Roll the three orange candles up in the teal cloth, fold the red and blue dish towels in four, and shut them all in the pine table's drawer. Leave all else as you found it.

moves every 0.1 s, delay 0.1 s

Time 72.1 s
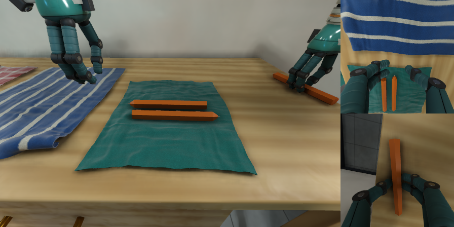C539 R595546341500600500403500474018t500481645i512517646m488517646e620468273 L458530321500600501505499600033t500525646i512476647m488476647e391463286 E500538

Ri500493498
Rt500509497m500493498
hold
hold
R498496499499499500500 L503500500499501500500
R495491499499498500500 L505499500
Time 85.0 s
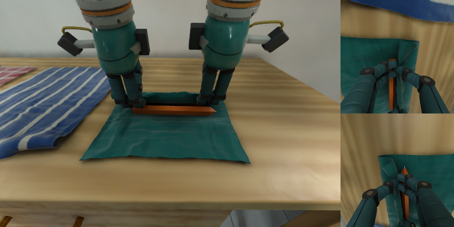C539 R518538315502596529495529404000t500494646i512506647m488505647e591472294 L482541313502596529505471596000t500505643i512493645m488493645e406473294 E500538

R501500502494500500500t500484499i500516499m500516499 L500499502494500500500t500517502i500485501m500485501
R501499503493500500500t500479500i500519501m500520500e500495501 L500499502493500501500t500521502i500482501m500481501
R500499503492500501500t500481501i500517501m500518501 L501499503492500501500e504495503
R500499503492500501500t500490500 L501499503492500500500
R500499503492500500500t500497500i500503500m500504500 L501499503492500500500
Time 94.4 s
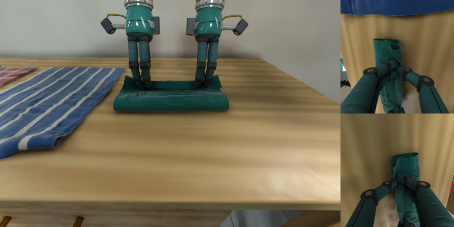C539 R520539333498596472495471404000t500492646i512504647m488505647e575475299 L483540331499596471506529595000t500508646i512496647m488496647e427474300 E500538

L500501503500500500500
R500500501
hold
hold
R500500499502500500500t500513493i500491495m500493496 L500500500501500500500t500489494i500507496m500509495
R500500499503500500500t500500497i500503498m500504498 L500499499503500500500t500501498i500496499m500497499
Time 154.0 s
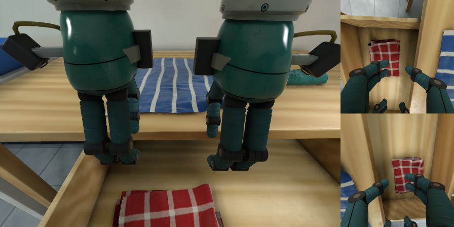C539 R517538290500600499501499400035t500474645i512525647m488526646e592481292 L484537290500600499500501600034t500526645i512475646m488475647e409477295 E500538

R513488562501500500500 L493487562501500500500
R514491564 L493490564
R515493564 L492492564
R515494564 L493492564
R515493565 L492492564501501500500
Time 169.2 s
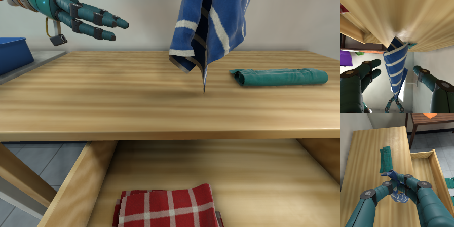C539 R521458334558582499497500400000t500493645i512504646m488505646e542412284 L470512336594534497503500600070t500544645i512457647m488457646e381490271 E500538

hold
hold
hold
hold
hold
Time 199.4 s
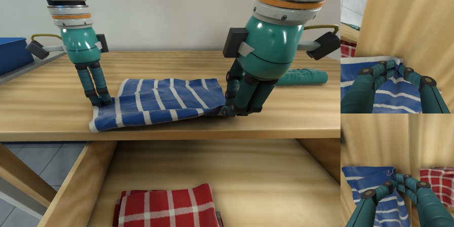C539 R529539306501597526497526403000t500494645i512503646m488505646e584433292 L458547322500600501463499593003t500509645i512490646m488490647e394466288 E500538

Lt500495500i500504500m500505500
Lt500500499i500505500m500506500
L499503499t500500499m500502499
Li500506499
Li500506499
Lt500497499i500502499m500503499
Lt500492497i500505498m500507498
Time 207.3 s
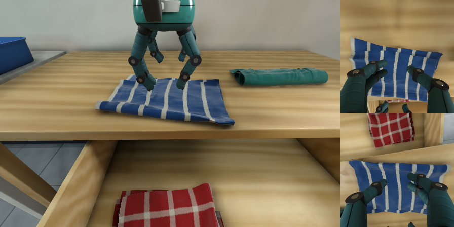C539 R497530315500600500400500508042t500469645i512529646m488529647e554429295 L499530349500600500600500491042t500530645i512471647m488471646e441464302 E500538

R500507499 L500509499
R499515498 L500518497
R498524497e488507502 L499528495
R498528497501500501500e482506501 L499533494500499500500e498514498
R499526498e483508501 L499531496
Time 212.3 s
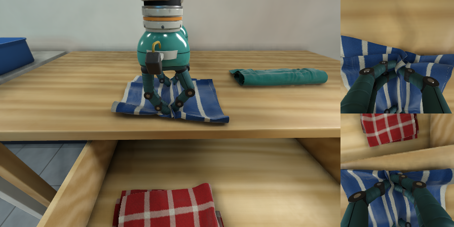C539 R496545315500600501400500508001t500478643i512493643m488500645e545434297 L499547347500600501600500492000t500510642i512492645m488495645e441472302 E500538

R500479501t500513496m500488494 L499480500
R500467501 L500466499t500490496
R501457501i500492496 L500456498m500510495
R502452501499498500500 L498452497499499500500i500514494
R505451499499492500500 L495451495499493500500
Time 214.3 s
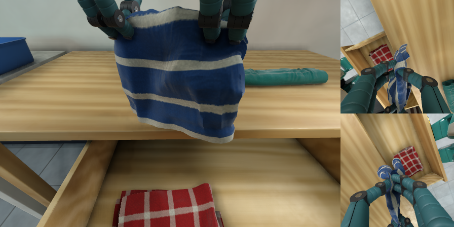C539 R512506287500600500466499406000t500480643i512495644m488497645e579413283 L484508297500600500535500594000t500507642i512492647m488494645e409444294 E500538

R503504484500477500500 L497505460499476501500
R503505485500479500500 L498505464499478500500
R502504489500484500500 L499504473499483500500
R501503493500489500500 L499503482499489500500
L499502491499494500500
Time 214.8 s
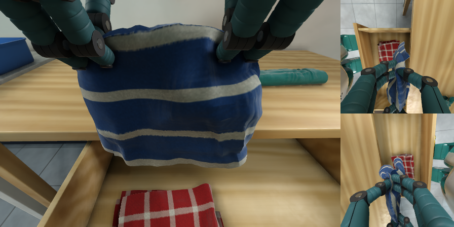C539 R513508280500600500500500400000t500480643i512495644m488497645e579414284 L483510280500600500501500600000t500507642i512492647m488494645e409442294 E500538

hold
L500500500
hold
hold
hold
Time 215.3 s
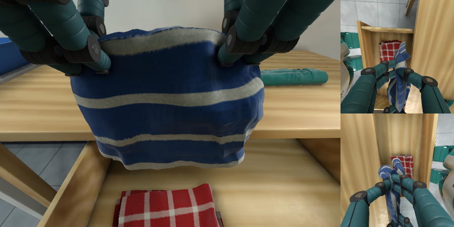C539 R513508280500600500501500400000t500480643i512495644m488497645e579414284 L482510280500600499499501600000t500507642i512492647m488494645e409442293 E500538

B500497500
B500493500
B500488500
R502500500 B500484500
R501500500500499501500 B500480500
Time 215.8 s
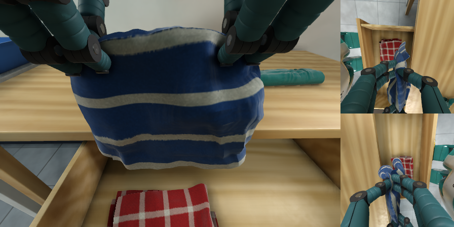C539 R513508280500600500500500400000t500480643i512495644m488497645e579414284 L483510280500600499499501600000t500507642i512492647m488494645e408442293 E500538

B500476500
B500473500
B501470501
B501467501
B500465500
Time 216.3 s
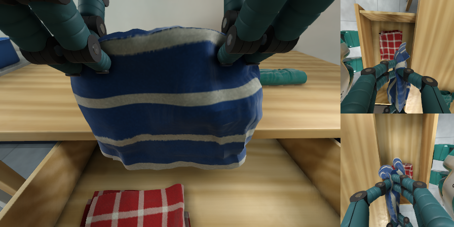C539 R513508280499600500501500400000t500480643i512495644m488497645e580415284 L482510280500600499499501600000t500507642i512492647m488494645e409442293 E500538

R501500500 B500463500
B500462500
B500462500
B500463500
B501464501
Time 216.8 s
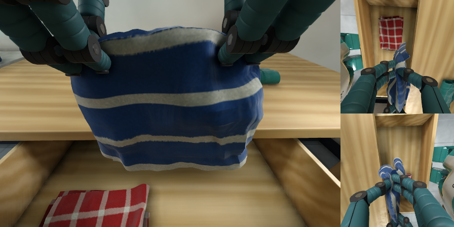C539 R513508280499600500501500400000t500480643i512495644m488497645e580415284 L482510280500600499499501600000t500507642i512492647m488494645e409442293 E500538

B501465501
B500467500
B500469500
B500472500
B500476500
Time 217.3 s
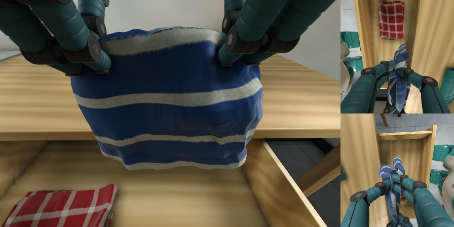C539 R513508280499600500501500400000t500480643i512495644m488497645e578415284 L482510280500600499499501600000t500507642i512492647m488494645e407442294 E500538

B500479500
B500483501
B500488500
B500492500
hold
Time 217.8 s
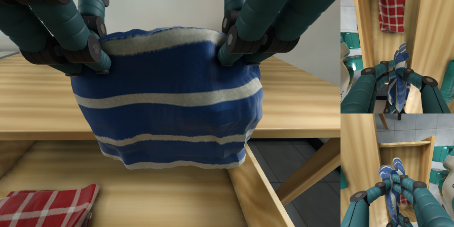C539 R513508280499600500501500400000t500480643i512495644m488497645e580415284 L482510280500600499499501600000t500507642i512492647m488494645e409442294 E500538

hold
hold
R499501500 L500501500
R500507500 L500507500
R500516500 L500515501
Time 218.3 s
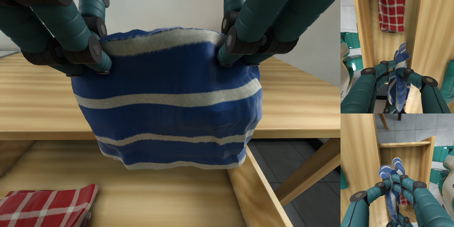C539 R513508280499600500501500400000t500480643i512495644m488497645e580415284 L483511280500600499499501600000t500507642i512492647m488494645e409442294 E500538

R498528501 L499527502
R496538503500501500500 L499536503
R497543506 L500541507501501500500
R499543510e484526516 L500542511
R500542514e485525515 L500541514
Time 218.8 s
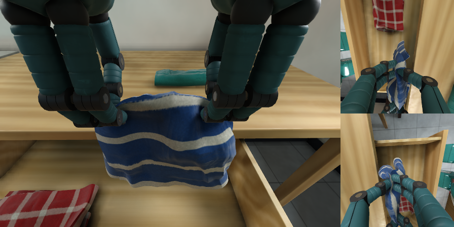C539 R512529283500600499500499400000t500480643i512495644m488497645e572426293 L482531283500600500500500600000t500507642i512492647m488494645e410456296 E500538

R499540515 L500540515e501522502
R499538509m500490495 L500538511
R500535502 L500535504
R500531491500501500500 L500532492499499500500
R500527482499501500500m500490495 L500527482
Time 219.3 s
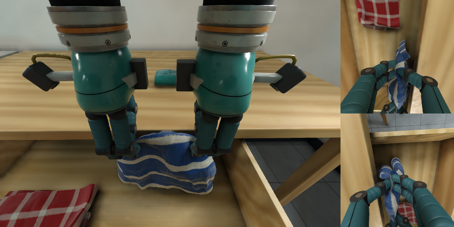C539 R512549286500600499500499400000t500480643i512496645m488496645e566441299 L482551286500600499500501600000t500507642i512492647m488494645e412469297 E500538

R500524475497500500500 L500524475497500500500
R500522472495500500500e491521505 L501523472495500499500
R500521471492500500500e492522504 L500523472493500499500
R500522471491500500500e494524503 L500522472491500500500
R501523473491500500500 L500524474490500500500
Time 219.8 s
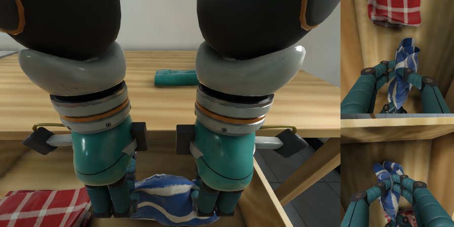C539 R512562271500599489500489401000t500480643i512496645m488496645e562454301 L482563271500599489500511599000t500507642i512492647m488494645e413481296 E500538

R500524475491500500500 L501525475490500500500
R500525476490500500500 L500526476491500500500e504521496
R500524477491500500500 L500524477491500500500
R500522480493500500500 L500521481492500500500
R500518484494500501500t500513495 L500518485494500500500m500511495
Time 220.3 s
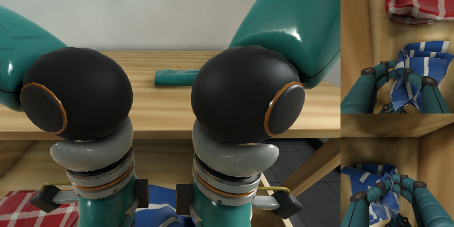C539 R512574259500596474500474404000t500480643i512496645m488496644e560466302 L482575259500596473500527596000t500507642i512492647m488494645e415490293 E500538

R500512490496500501500e497512499 L500513490
R500507494498500500500e496506499 L500508494499500500500
R500503498 Lt500490496
hold
hold
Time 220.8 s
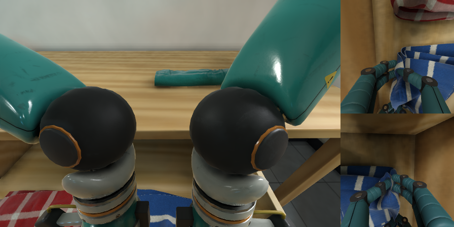C539 R512579255500595469500469405000t500480643i512496645m488496644e559473301 L482580255500595469500531595000t500507642i512492647m488494645e416495292 E500538

hold
R500499500t500513496i500491495m500492495 L500499500t500491496m500511495
R500498500t500501500i500507501m500508502 L500498500t500504501i500499499m500497500
Rt500479504i500538506m500539506 Lt500531506i500471503m500469504
Rt500462502i500553503m500554504 Lt500548505i500458502m500457503
Rt500464500i500551499m500551499 Lt500544501i500456499m500456500
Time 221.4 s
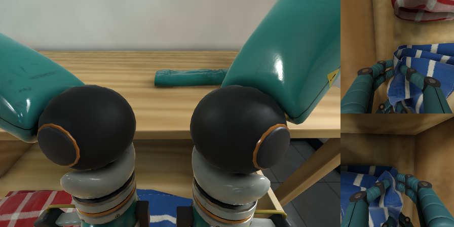C539 R512578255500595469500469405047t500462647i512526651m488526650e559473301 L482580255500595469500531595046t500533648i512470650m488470649e416495292 E500538

Rt500477498i500532496m500532496 Lm500472497
R500499500t500487498 L500499500
R500497500 L500497500t500506499
R500493501t500495499 L500493500
R500487502t500499500 L500487501t500501500
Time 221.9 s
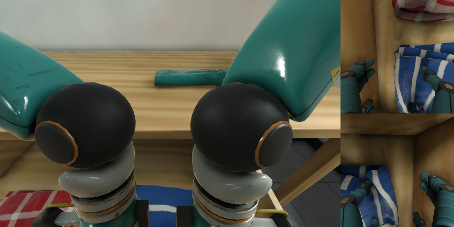C539 R512577255500595469500469405103t500438645i512557647m488558647e559472301 L482579254500595469500531595100t500559646i512443647m488443647e415495292 E500538

R500479507503500500500t500503501 L500478507502500500500
R500471514506500500500 L500469515505500500500t500499500
R500464525510500500500e503458500 L500461524509500500500e496466510
R500459533512500499500t500502500e504451498 L500455533513500500500e496459510
R499455539513499499500t500501500e508449494 L499451538513500500500e495456507
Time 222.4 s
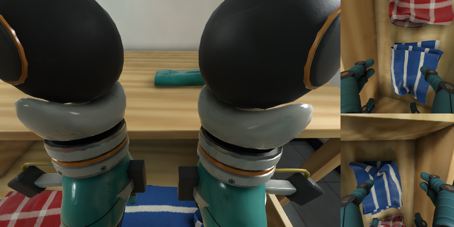C539 R512560265500598482500482402101t500440646i512558647m488558647e562453301 L482561265500598482500518598100t500559645i512442647m488442647e413480296 E500538

R500454541512499500500e513451491 L499451540512500500500e493457504
R502456544510500500500e517456488 L501454543510500500500e494460502
R505461546508500500500 L504460545508500500500e497466500
R509471551505499500500 L510470551505499500500e504476501
R514481557503499500500 L516480555503499500500e511486504
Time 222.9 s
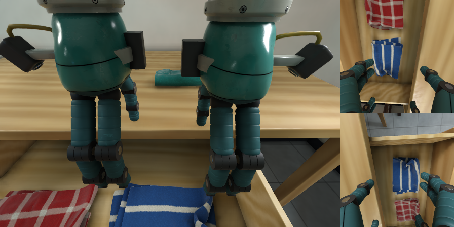C539 R514538290500600499501499400100t500441646i512558647m488558647e572433295 L484538290501600499499501600100t500559645i512442647m488442646e411460297 E500538

R519490560501499500500 L520489558501499500500e518495507
R521494562 L522492560500499500500
R521496562501498500500 L522494560500498500500
R521495563 L522494561
R522495563501498499500 L522495561501499500500
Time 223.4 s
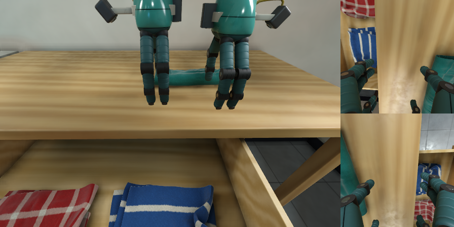C539 R525533323500600500503500400100t500441646i512558647m488558647e583437294 L496533322500600499497501600100t500559645i512442647m488442646e425460301 E500538

R522496561 L522495560501498500500
R519497554501498500500 L519496554
R517497548 L517496547
R514496540501499500500 L514497539501499500500
R510497531 L511498530
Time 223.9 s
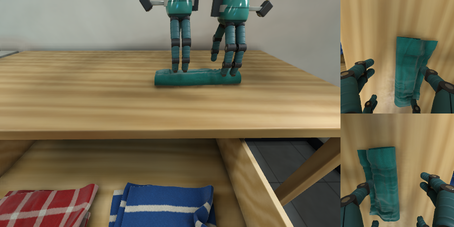C539 R535531349500600499505499400100t500441646i512558647m488558647e581444297 L505530347500600498495502600100t500559645i512442647m488442646e444462302 E500538

R506499519 L506500519502499500500
R503500508 L503500509
hold
L500500500
R500500500
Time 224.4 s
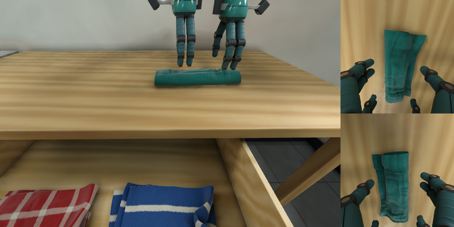C539 R537530356500600500506500400100t500441646i512558647m488558647e578448298 L507530354500600500494500600100t500559645i512442647m488442646e455463301 E500538

R499503502t500502500i500498500m500498500 L499505501t500498500i500502500m500502500
R498510503t500508501i500494501m500493501 L498513501t500492501i500506501m500506501
R496518505500499500500t500503500i500497500m500497500 L497522502t500497500i500502500m500502500
R496524507t500508501i500493501m500493501 L495530503t500501500
R496525505t500497500i500502500m500502500e487515505 L496530503500499500500i500498500m500498500
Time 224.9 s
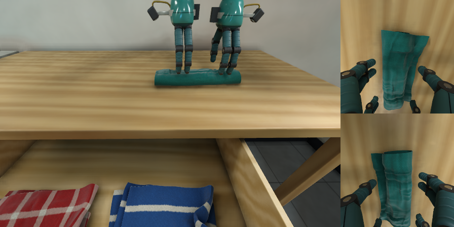C539 R536537358500600500507500400090t500446646i512553647m488553647e575453300 L506539355500600500494500600093t500556646i512445647m488445647e456468301 E500538

R498522503 L498525502
R499516501t500496499 L500516501i500499500
R500511499t500498499 L500511499
R500505500 L500505500
hold
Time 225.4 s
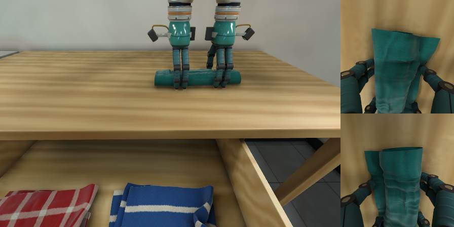C539 R535545359500600500507500400095t500443646i512556647m488555647e572457300 L505547355500600500493500600097t500557646i512444647m488444647e458473300 E500538

hold
Rt500506500i500497500m500497500 Lt500495500i500504500m500503500
Rt500514500i500489500m500489500 Lt500487500i500512500m500511500
Rt500512500 Lm500511500
Rt500509500i500488500m500489500 Li500512500m500512500
Rt500505500i500488500m500488500 Lt500495500i500512500m500512500
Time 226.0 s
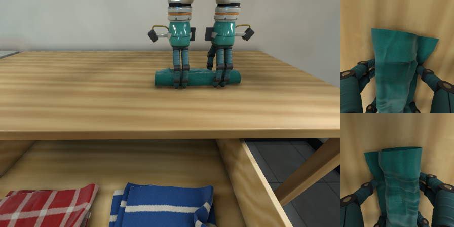C539 R535545359500600500507500400078t500453645i512548647m488548647e572458301 L505547355500600500493500600079t500548646i512452646m488452647e458473300 E500538

Rt500504500i500488500m500488500 Lt500496500i500512500m500512500
Rt500505500i500495500m500495500 L500502501t500494500i500505500m500505500
Rt500507500i500495500m500495500 Lt500493500i500505500m500505500
Rt500504500i500495500m500496500 Lt500501500
Rt500505500 Lt500496500i500508500m500508500
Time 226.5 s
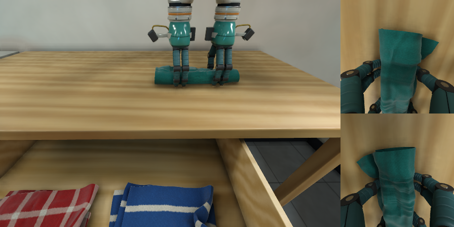C539 R535545359500600500507500400065t500458645i512540647m488540647e572458301 L505547355500600500493500600065t500542646i512460646m488460647e458473300 E500538

Rt500503500i500497500m500497500 Lt500492499i500512499m500512499
Rt500508499i500494499m500494499 Lt500490499i500512499m500512499
Rt500512498i500491499m500491499 Lt500490499i500511499m500511499
Rt500512498i500490499m500490499 Lt500490499i500511499m500511499
Rt500511498i500490499m500490499 Lt500490499i500510499m500511499
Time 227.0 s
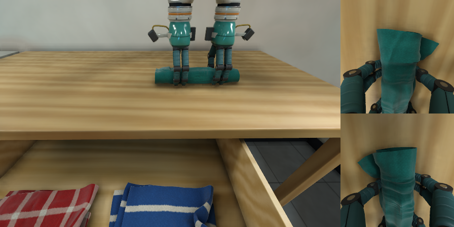C539 R535545359500600500507500400056t500464645i512537646m488536646e572458301 L505547355500600500493500600053t500538645i512467646m488467646e458473300 E500538

Rt500506500 Li500507499
Rt500503500i500495500m500495500 Lt500496500i500505500
Rt500501501 Lt500498500m500504500
hold
Rt500500501m500499501 Lt500500501
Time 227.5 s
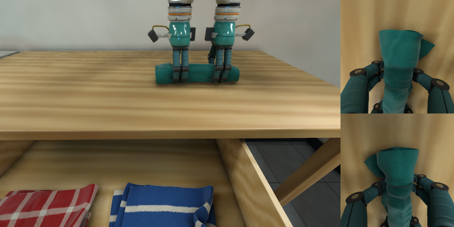C539 R535545359500600500507500400039t500473644i512529646m488528646e572458301 L505547356500600500493500600035t500530645i512478645m488477646e458473300 E500538

Rt500503500i500496500m500497500 Lt500497500i500503500m500504500
Rt500507498i500493499m500494499 Lt500493499i500506500m500507499
Rt500509498i500491499m500491499 Lt500490498i500507499m500508498
Rt500509498i500492499m500492499 Lt500490497i500507498m500508498
Rt500507498i500493499m500493499 Lt500491498i500506499m500507499
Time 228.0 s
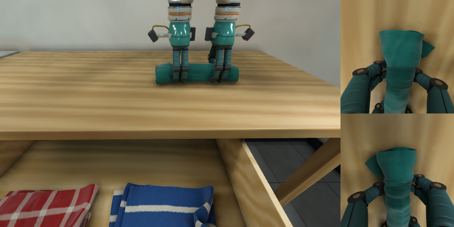C539 R535545359500600500507500400030t500477644i512525645m488524646e572458301 L505547356500600500493500600027t500525644i512482645m488481645e458473300 E500538

Rt500507499i500493499m500494499 Li500505499m500506499
Rt500506499i500493499m500494499 Lt500494499i500505499m500506499
Rt500506499 Lt500493499i500506499m500506499
Rt500506498i500494499m500495499
Rt500507498i500494499m500495499 Lt500493498m500506498
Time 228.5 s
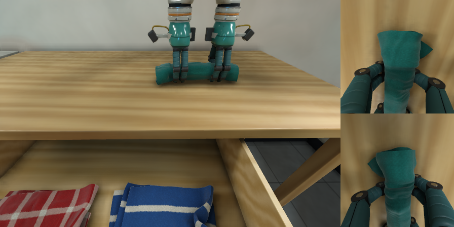C539 R535545359500600500507500400019t500482644i512519645m488518645e572458301 L505547355500600500493500600019t500521644i512485645m488485645e458473300 E500538

R501500500m500495499 L500500500t500492498i500507498m500507498
R500496500500499500500m500495499 L500497499500499500500
R499491497500498500500t500506499i500494499m500495499 L499491497500498500500
R496482490500498500500 L496482491m500507498
R493477481499498500500t500507498m500494499 L493477482500499500500
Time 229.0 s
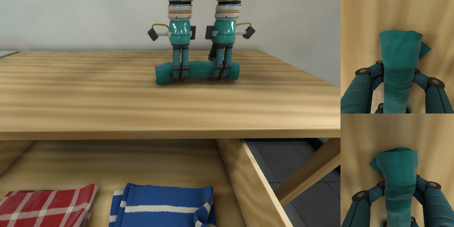C539 R535543358500600500508500400016t500484644i512517645m488516645e573456300 L505546355500600500492500600019t500521644i512485646m488485646e456472300 E500538

R490475471i500494499 L489476472i500507498
R487479462499501500500 L486479464500500500500m500508498
R486487457t500508497i500493498m500494498 L485486459500501500500
R485494454499502500500 L484494456500502500500
R484498452499502500500 L483500454499502500500t500492498
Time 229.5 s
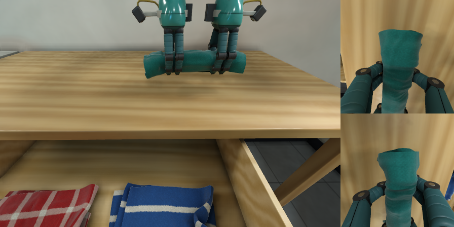C539 R529533339500600500508500400015t500484644i512516646m488515646e581441296 L499535337500600501492499600019t500521644i512486646m488485646e431462302 E500538

R484499451499502500500e499482495 L482501454499502500500i500507498
R484501451499502500500 L483501454499502500500
R484500452499502500500 L483502454e476493494
R484501451499502500500 L482503454499502501500
R484500452 L482502455t500491497
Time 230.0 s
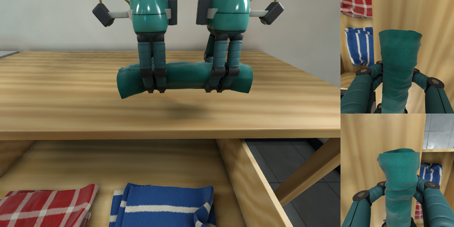C539 R520532316500600500504500400015t500484644i512516646m488515646e580434294 L491535314501600501495499600019t500521645i512486646m488485646e418459299 E500538

R485500452499502500500 L482502455500502500500
R485502452 L483503454500502500500
R487505453499502500500e477494502 L485507455499501501500i500508498
R490511455e473498503 L488513458499501501500
R495520459 L492522461
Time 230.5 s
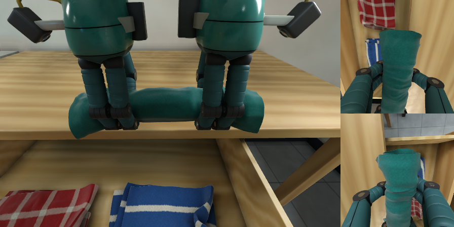C539 R512534290500600500501500400014t500484644i512515646m488515645e571429294 L482536290501600501499499600018t500521644i512486646m488485646e409459296 E500538

R498529463 L496531464m500509497
R500535470 L499536472e510529503
R500539478t500507498m500495499 L500540479i500508497e510532502
R500543485 L500544486e508535499
R500545489 L500545491e506535496
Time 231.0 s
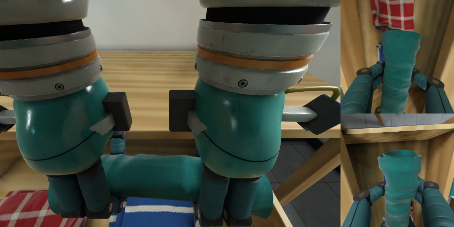C539 R510549272500600500501500400012t500485644i512514645m488514645e558440299 L480552272501600500500500600018t500521644i512486646m488485646e412472297 E500538

R500543492i500494498m500494498 L500544494e505532494
R500540493t500508497 L500541495e505530493
R501534496500500500500 L500535497e504524494
R501528498 L500528498
R500522499 L499522500
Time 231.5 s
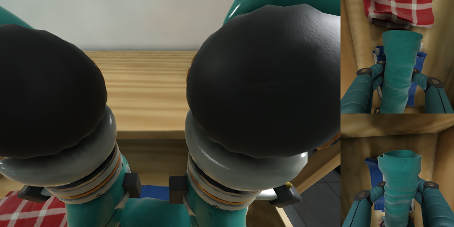C539 R510572268500600500500500400011t500485644i512514645m488513645e553464302 L480575268501600500500500600018t500521644i512486646m488485646e415490294 E500538

R500517500 L499517501
R500512501e498510499 L500512502
R501508501e498506499 L500508501
R500505501500500500500e499503500
R500502500
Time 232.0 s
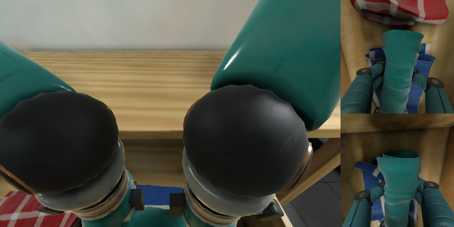C539 R510579268500600500501500400011t500485644i512514645m488513645e552469301 L480582268501600500500500600018t500520644i512486646m488485646e415493292 E500538

hold
L500500501
L500501501
R500499501t500501499i500501500m500502500 L500500501t500498499i500500499m500501499
R500498500t500483502i500518502m500519502 L500498500t500514502i500483502m500484502
